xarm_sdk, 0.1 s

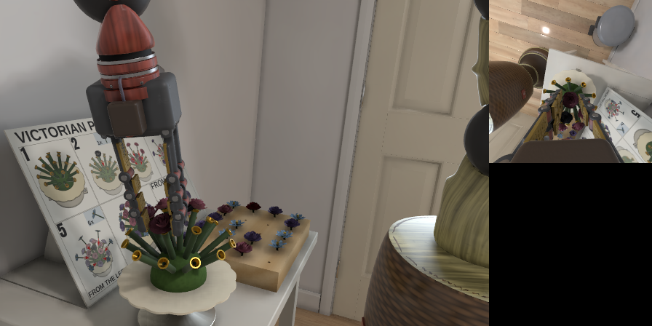R 528 181 190, -13 -20 -97, 98 8 -15, 35. Base. Camera 368 641 390, 11 -96 -25, -99 -14 7
arm.set_servo_cartesian([528.4, 180.6, 190.3, -171.1, 10.5, 96.6])
arm.set_gripper_position(222)
base.move(0.0, 0.0, 0.0)

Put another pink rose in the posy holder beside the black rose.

arm.set_servo_cartesian([527.1, 177.8, 184.6, -171.1, 10.6, 96.5])
arm.set_gripper_position(205)
base.move(0.0, 0.2, 0.0)
